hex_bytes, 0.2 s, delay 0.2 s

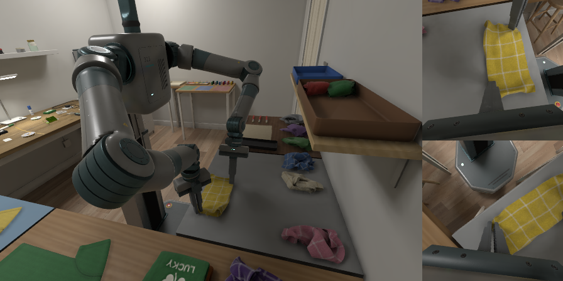R -84 604 582, 6 100 3, 87 -6 48, 7. L 63 600 740, -11 93 -36, -96 0 28, 0. Camera 1377, -2 46 89, 100 5 0

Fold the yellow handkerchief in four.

80481980C800800800FBF800800800800800800FFF
